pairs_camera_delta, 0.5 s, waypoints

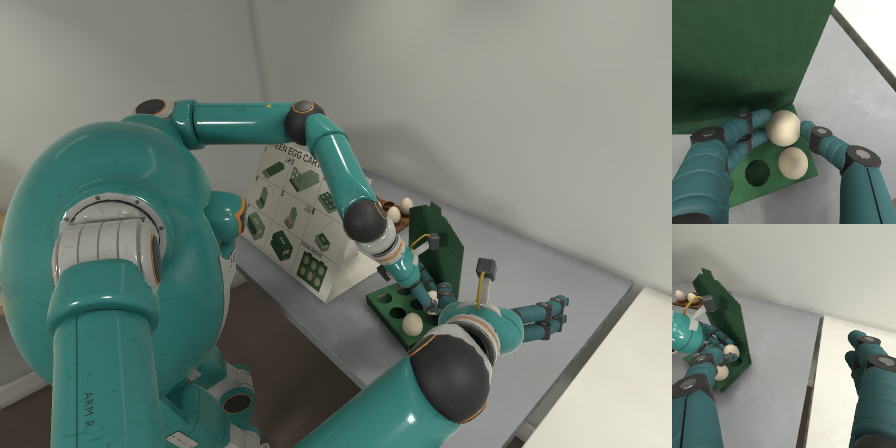R 222 103 541, 54 -13 83, 84 10 -53, 126, tips 0 -75 145, 12 74 147, -12 74 146. L 188 146 780, 60 64 48, 10 53 -84, 28, tips 0 24 145, 12 -21 146, -12 -23 147. Base. Camera 644, -6 -84 -54

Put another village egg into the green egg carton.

R: position x=+0 y=+0 z=+0 thumb thumb_x=+0 thumb_y=-1 thumb_z=+0 index index_x=+0 index_y=+0 index_z=+0 middle middle_x=+0 middle_y=+0 middle_z=+0 | L: position x=+8 y=+22 z=+20 grip=-15 thumb thumb_x=+0 thumb_y=-12 thumb_z=-4 index index_x=+0 index_y=+8 index_z=-2 middle middle_x=+0 middle_y=+11 middle_z=-3 | base forward=+0 left=+0 turn_left=+0.0
